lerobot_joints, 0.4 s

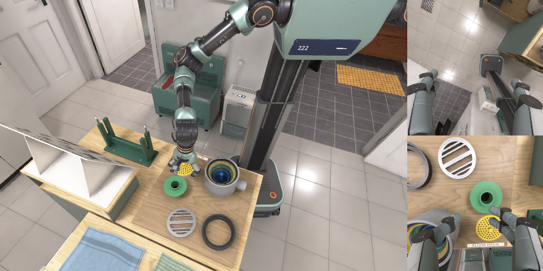R joints -12 49 96 44 -77 117, 385 -496 151, 8 -7 -99, -37 -93 3, 50, tips 0 -34 146, 12 33 147, -12 33 146. L joints 12 121 139 -59 76 -48, 314 326 536, 0 0 -100, 0 -100 0, 126, tips 0 75 145, 12 -74 147, -12 -74 147. Torso joints 933. Camera 845 -447 915, -65 3 -76, 2 100 2
{"right_j1.pos": -12.2, "right_j2.pos": 49.2, "right_j3.pos": 95.5, "right_j4.pos": 44.1, "right_j5.pos": -77.2, "right_j6.pos": 116.7, "right_grip.pos": 39, "right_thumb_x.pos": 0.0, "right_thumb_y.pos": -34.1, "right_thumb_z.pos": 145.7, "right_index_x.pos": 11.5, "right_index_y.pos": 32.7, "right_index_z.pos": 146.6, "right_middle_x.pos": -11.5, "right_middle_y.pos": 32.7, "right_middle_z.pos": 146.5, "left_j1.pos": 12.5, "left_j2.pos": 121.0, "left_j3.pos": 138.7, "left_j4.pos": -59.4, "left_j5.pos": 76.4, "left_j6.pos": -48.5, "left_grip.pos": 100, "left_thumb_x.pos": 0.0, "left_thumb_y.pos": 75.1, "left_thumb_z.pos": 145.4, "left_index_x.pos": 11.5, "left_index_y.pos": -74.1, "left_index_z.pos": 146.5, "left_middle_x.pos": -11.5, "left_middle_y.pos": -74.1, "left_middle_z.pos": 146.5, "t1.pos": 933.3}

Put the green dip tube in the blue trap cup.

{"right_j1.pos": -2.5, "right_j2.pos": 44.3, "right_j3.pos": 76.7, "right_j4.pos": 44.5, "right_j5.pos": -77.0, "right_j6.pos": 117.1, "right_grip.pos": 40, "right_thumb_x.pos": 0.0, "right_thumb_y.pos": -33.9, "right_thumb_z.pos": 145.6, "right_index_x.pos": 11.5, "right_index_y.pos": 32.8, "right_index_z.pos": 146.5, "right_middle_x.pos": -11.5, "right_middle_y.pos": 32.6, "right_middle_z.pos": 146.4, "left_j1.pos": 12.6, "left_j2.pos": 120.8, "left_j3.pos": 138.8, "left_j4.pos": -59.5, "left_j5.pos": 76.5, "left_j6.pos": -48.4, "left_grip.pos": 100, "left_thumb_x.pos": 0.0, "left_thumb_y.pos": 75.1, "left_thumb_z.pos": 145.4, "left_index_x.pos": 11.5, "left_index_y.pos": -74.1, "left_index_z.pos": 146.5, "left_middle_x.pos": -11.5, "left_middle_y.pos": -74.1, "left_middle_z.pos": 146.5, "t1.pos": 933.3}
